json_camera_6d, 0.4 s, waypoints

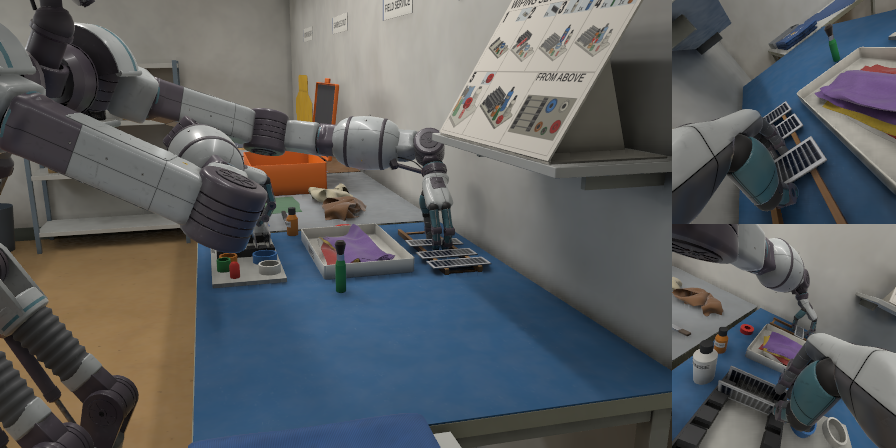R -197 -16 1506, 12 91 40, 98 -18 11, 11, tips 20 33 153, 29 64 155, 6 65 153. L 251 41 1563, 3 97 23, -16 -22 96, 48, tips 22 -24 153, 30 -92 154, 6 -92 155. Base. Camera 455, -2 -97 -25
{"right": {"position": [-0.197, -0.016, 1.506], "rotation": [-0.167, -0.376, 0.911, 0.979, -0.177, 0.106], "gripper": 0.011, "thumb": [0.020, 0.033, 0.153], "index": [0.029, 0.064, 0.155], "middle": [0.006, 0.065, 0.153]}, "left": {"position": [0.251, 0.041, 1.563], "rotation": [-0.987, 0.067, -0.145, -0.156, -0.219, 0.963], "gripper": 0.048, "thumb": [0.022, -0.024, 0.153], "index": [0.030, -0.092, 0.154], "middle": [0.006, -0.092, 0.155]}, "base": [0.000, 0.000, 0.000]}

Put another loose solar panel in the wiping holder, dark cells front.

{"right": {"position": [-0.197, -0.016, 1.506], "rotation": [-0.167, -0.376, 0.911, 0.979, -0.177, 0.106], "gripper": 0.012, "thumb": [0.020, 0.033, 0.153], "index": [0.029, 0.064, 0.156], "middle": [0.006, 0.065, 0.153]}, "left": {"position": [0.250, 0.034, 1.561], "rotation": [-0.987, 0.067, -0.145, -0.156, -0.219, 0.963], "gripper": 0.033, "thumb": [0.022, -0.029, 0.152], "index": [0.030, -0.089, 0.154], "middle": [0.006, -0.089, 0.154]}, "base": [0.000, 0.000, 0.000]}
